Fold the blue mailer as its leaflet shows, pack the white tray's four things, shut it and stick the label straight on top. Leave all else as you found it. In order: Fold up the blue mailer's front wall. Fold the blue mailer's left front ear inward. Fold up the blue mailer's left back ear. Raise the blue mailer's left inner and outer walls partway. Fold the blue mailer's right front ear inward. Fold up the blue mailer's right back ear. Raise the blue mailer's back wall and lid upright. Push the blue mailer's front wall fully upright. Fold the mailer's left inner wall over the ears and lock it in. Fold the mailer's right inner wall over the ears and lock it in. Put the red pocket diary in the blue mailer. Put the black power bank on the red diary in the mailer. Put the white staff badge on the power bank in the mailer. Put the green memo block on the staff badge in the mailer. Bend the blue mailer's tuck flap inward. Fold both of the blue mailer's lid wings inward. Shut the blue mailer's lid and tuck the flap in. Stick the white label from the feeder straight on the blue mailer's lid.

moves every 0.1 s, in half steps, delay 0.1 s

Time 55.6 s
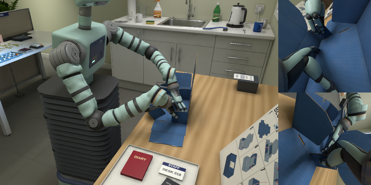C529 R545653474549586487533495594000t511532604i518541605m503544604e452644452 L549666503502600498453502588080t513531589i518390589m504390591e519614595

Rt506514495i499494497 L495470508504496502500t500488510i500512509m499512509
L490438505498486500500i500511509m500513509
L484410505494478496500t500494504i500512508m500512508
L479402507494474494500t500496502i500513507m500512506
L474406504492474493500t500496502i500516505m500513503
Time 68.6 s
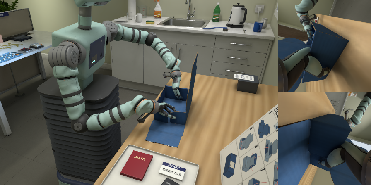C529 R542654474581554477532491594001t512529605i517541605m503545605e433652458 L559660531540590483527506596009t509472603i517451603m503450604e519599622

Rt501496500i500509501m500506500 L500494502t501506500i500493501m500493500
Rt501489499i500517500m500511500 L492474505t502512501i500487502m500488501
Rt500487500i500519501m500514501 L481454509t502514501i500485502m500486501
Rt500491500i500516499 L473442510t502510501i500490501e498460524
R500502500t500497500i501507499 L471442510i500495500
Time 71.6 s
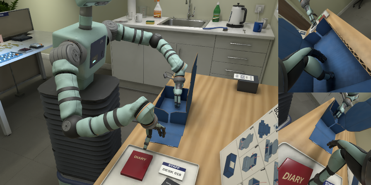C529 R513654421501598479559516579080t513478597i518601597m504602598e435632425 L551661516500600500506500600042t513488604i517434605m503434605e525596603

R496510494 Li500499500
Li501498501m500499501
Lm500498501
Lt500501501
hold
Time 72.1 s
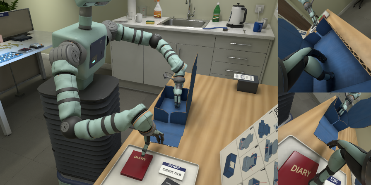C529 R513656420501598479559516579080t513478597i518601597m504602598e434633425 L551661516500600500506500600042t513488604i518434605m504434605e525597602

Li501497500
R502496502 Lt500501500
hold
R500496502 Lm500498501
L498510504i500497501
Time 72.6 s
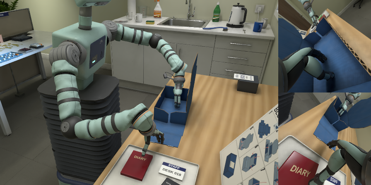C529 R513656420501598479559516579080t513478597i518601597m504602598e435633425 L551661516501600500506500600042t513488605i518433605m503433605e526597602

Lt500501500m500497501
R500508504
R499528508498500500500 Li500496500
R499532510 Lt500502500
R501518508
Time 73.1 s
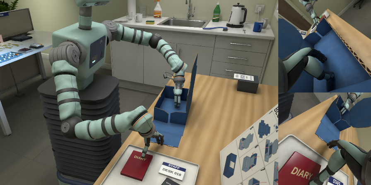C529 R513660421501598478559517579080t513478597i518601597m504602598e434634427 L551661516500600500506500600042t513488604i518433606m503433605e525597603

R503504510
R505500516
R505498514 Li499496500
R503496510
R504492506
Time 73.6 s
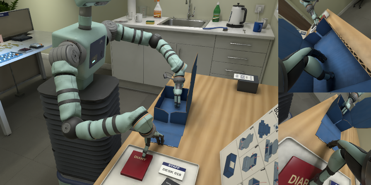C529 R513661423502598478559517579080t513478597i517598598m503602598e434636428 L551661516501600500506500600042t513488604i518433605m503433605e525597602

R504482506i501505498 Lt500502500
R503470510
R503464514i501507496e511490493
R505458518i501509495e513488493 Lt500502500m500496500
R508454525i502510494
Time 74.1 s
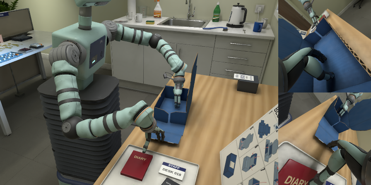C529 R514655425501597478559517579080t513478597i517595600m503601598e435634427 L551661516501600500506500600043t513489604i517433605m503433605e525597603

R512450531506498500500i502512494 Lm500496501
R516442535516496503500i502513493m500502500 Li500495501
R519442541522492500500i502514493m500501500 Li501495501
R521448548521488493500i501505497
R522456552517486485500i500496502e527504514 Lm500499500
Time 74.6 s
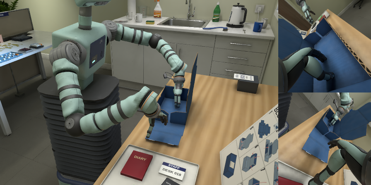C529 R518642434502599489556508582080t513478597i519607593m503602598e440627422 L551661516500600499506501600045t513489604i517433606m504430605e525597603

R524464554513486481500i499494504e526518526 L498510502502500500500m500500501
R526474558514486479500e526524534 Lm500501501
R528486562514486477500 Lt500501501
R529496564514486477500 Lt500500501i501496500
R529502564512486477500 Lm500501500
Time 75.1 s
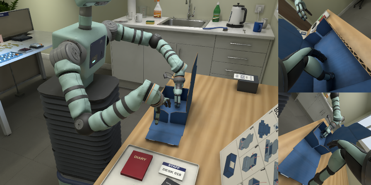C529 R526635452524597505542485589080t513477596i518602597m503602598e448634432 L551661516500600499506501600046t513490605i518431606m504431606e525597602

R523502550509490483500 Lt500499500i500499499
R510500523505496492500 Lt500492499i499505499m500503499
Lt501484498i499511499m500505499
Lt501478496i499514499m500508499
Lt501481497
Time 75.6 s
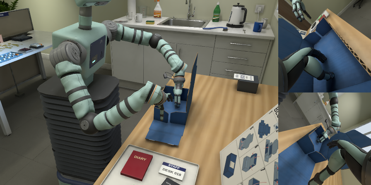C529 R530635459531594511536478590080t513477596i518602597m503602598e449637437 L551661516501600500506500600039t513486604i518434605m504435605e526596602

Lt501494499i500506499m500501500
Lt499516502i501495500m500494501
R498498502 Li501493501
Lt499514502i501493501
Lt499513501i500493501m500496501
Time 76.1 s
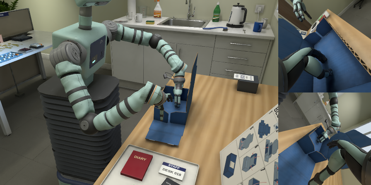C529 R530635459531594511537478590080t513477596i518602597m503602598e449637437 L551661516500600499506501600033t513481603i518436605m504435605e525597602

Lt499512501i500493501
Lt499512501m499497501
R498498494e504502504 Lt500511501i500493501
R487498463494504506500e493492483 Lt500509500
R475498428489510511500e479478458
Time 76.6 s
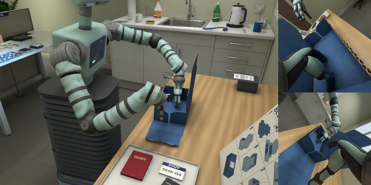C529 R529636457531595510537478590080t513477596i518602597m503602598e449637437 L551661516500600500506500600044t512490605i518434606m503433605e525597602

R468500412487512513500e473472452 Li500494500
R468504410485514515500e473472456 Lt500499500
R466514415483516519500e473476462 Lt500495500
R462526421480516521500 Lt500493500i501494500m500499500
R461538429478518521500 Lt500492500
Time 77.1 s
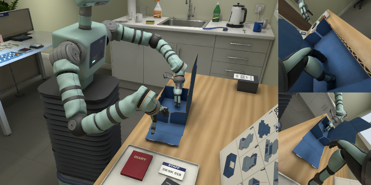C529 R520638433516598493550498586080t513477596i518602597m503602598e442631426 L551661516500600499506501600050t512495604i518433606m503432605e525597603

R464550439478518521500 Lt500492500
R477566460485514515500e483518511 Lt500492500
R487576479491508509500e492534529 Lt501492500m501500501
R494550494
R498514500 Lt501493500i500496500m501501501
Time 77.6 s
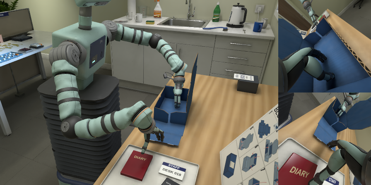C529 R512655421501598479559516579080t513477596i518602597m503602598e435633425 L551661516500600500506500600046t513490605i518431605m504431605e525597603

Li500498500
Lt500494499m500501500
Li500501499
hold
Li499503500
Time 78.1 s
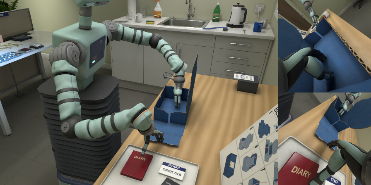C529 R512656420501598479559517579080t513477596i518602597m503602598e434634426 L551661516501600500506500600043t513486604i518429605m504432605e525597602

R502496502 Lt500497500m500501501
Lt500498501i500503501
Lt500499501m500501501
Lt500500501i500504500
hold
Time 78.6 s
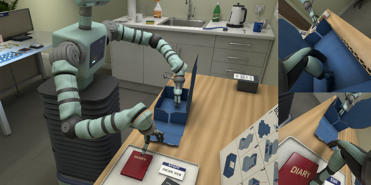C529 R512656420501598479559517579080t513477596i518602597m503602598e435634426 L551661516501600500506500600041t513486605i518431606m503433605e525597602

R500510504 Lt500501500
R502530506 Li500502500
R502532506 Lt500502500
R502516504498500500500 Lt500503500
R503504510
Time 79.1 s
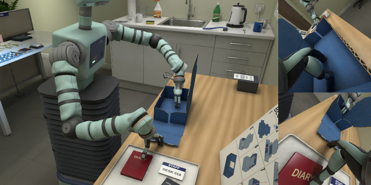C529 R513661421501598479559516579080t513477596i518602597m503602598e434636429 L551661516501600500506500600040t513486604i518434605m503433605e525597602

R505500518 Lt500503500m500500501
R505498520 Lt500504500
R505498512
R503492508 Lt501504500i500499500m500498500
R503482508i501504498m501503499
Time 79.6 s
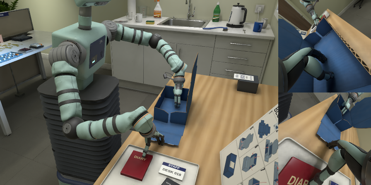C529 R513661424501598478560517578080t513477596i517598599m503599599e435636429 L551661515501600499506501600040t512488604i518435605m503435605e525597602

R503470510i502505497m502504499e510492495 Li500498500
R503462512 Li500497501m500497501
R505458518i502506496m501505498 Lm500497501
R506454525m501504498 Lt501504501i500496501
R510450529506498500500i502507496 Li500496500m500497501
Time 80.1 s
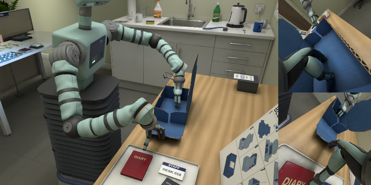C529 R514653426501598478560517578080t513478597i517599598m503601598e436634427 L551661516500600499506501600043t513490604i518435605m503433605e525597602

R514444533516494503500 Lm500497501
R517442539520490499500e533474488 Li500496500
R521448546519488493500e530490502 Lt500502500i500497500
R524456552517486485500e527502512
R526462558515486481500m500499500e525512522 Lm500496501
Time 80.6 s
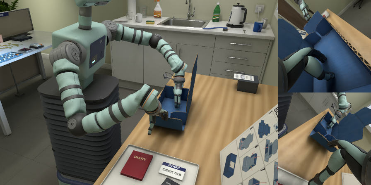C529 R519639437505600492554504584080t513478597i518603595m504604597e442628424 L551661516501600500506500600044t513489605i518432605m503433605e525597602

R526474562514486479500e524522534 Lt499501500
R528488562512486477500i500501500m499498501e523530544
R529498564512486477500e523534550
R529502564512486479500i500499501e522534554 Li500499500
R523502550509490483500
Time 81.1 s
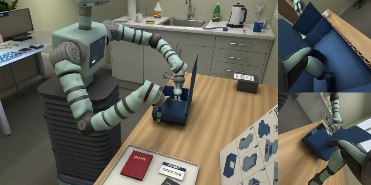C529 R528635456528596508539481590080t513477596i518604595m503602598e449636436 L551661516501600500506500600044t513489605i518432605m503433605e525597602

R510500525i500498501
hold
Li500500501
Ri500499501
Lt499501500
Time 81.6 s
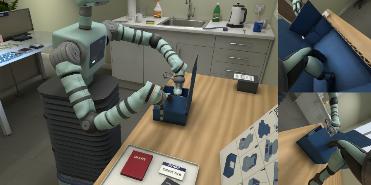C529 R530635459531594511537478590080t513478597i518602596m503602598e450638439 L551661516501600500506500600044t513489605i518432606m503433605e525597602

hold
R500500500i500499500 Li500500499
hold
R500500500
Lt499500500i500501500
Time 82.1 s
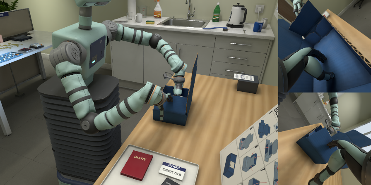C529 R530635458531594511537478590080t513478597i518600597m503602598e450638439 L551661516500600500506500600044t513489604i518432605m503432605e525597602

hold
R502500504t500502501i500498501m500497502 Lt498500500
R507508521500500494500t500508505i500493505m500491506
R511516537503498490500t500512507i500490507m500488507
R515522543503498488500i500489506m500487505 Lt498499501m500498501
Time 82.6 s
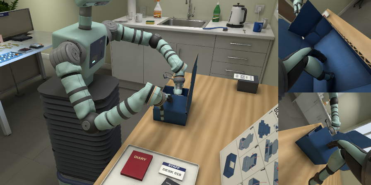C529 R531638463535593512535475590080t513484601i517595601m503595603e450640443 L551661516501600500506500600044t513489604i517432605m503432605e525597602

R515526543505498488500t500507503i500487504m500487502e502526554
R513530541507496492500t500509502i500488502m500489501e500522552
R513534539504498496500t500511501m500488500e501518544
R512532535494502502500i501489501m500490500e504512534
R510528531486504505500t500510500m500495500 Lt498500499
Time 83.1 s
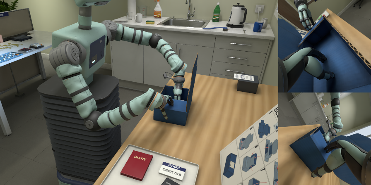C529 R535646473540590515532471590065t513499604i517579605m503576605e450646455 L551661516501600500506500600043t513489605i517433605m503432605e526596602

R506514523490504505500t500505500i501494500m500497500
R503502512i501500500m500499500
R503496508t500506501i501496501m500498500
R503496508m500498500 Lm501499501
R503496508t500506500i500495500m500497500
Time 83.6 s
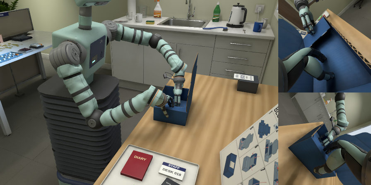C529 R536647477538592511535475590052t513508605i517573606m503572605e451646457 L551661516501600500506500600044t513489604i518433605m503432605e525597602

R503496508e503496490 Lt498499500
R502498506498500500500t500503500i500497500m500497500e499494484 Lm501500501
Rt500496500i500502500m500502500e499496486
Ri501503500
Ri501503500 Li500499501m500500501
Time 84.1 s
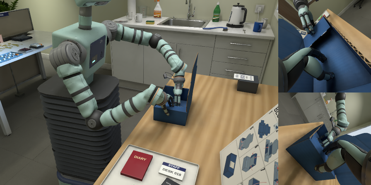C529 R536647478538592510535476591049t513509605i517571606m503571605e450645455 L551661516501600499506500600044t513489604i518433605m504432605e525597602

Ri501502500
Lt498498500
Ri500501500m500498500
R502498498502498494500t500506500m500492500
R506496494507496488500t500510500m500488500 Lt499499500
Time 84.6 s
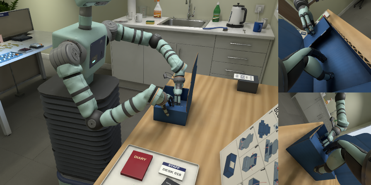C529 R537647478540591511534474591051t513508605i518574605m503570605e450646455 L551661516500600499506501600043t512489604i518433606m504432606e525597603

R507496490509496487500m500495500 Li501499499
R507496490509496487500t500503499m500495500 Lt500499500m500501500
R509498493507494486500i500498500m500499499
R509498493505496486500t500505499i500495500m500497499
R506508498494502498500t500506499i500494500 Li499500500
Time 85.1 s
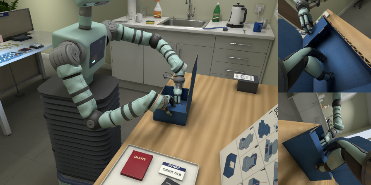C529 R539646476549585519526464590042t513514604i518573605m503564605e449646456 L551661516501600500506500600044t512489604i518432605m504432605e525597602

R504522504479510509500t500509499i500493500m500496500
R506528506473514512500t500505500i500496500
R506532506471514514500t501503500e506496498
R506532506471514516500t501503500i500497500m500495500e507492484
R504532504471514514500t501504500i500497500 Lt501499501
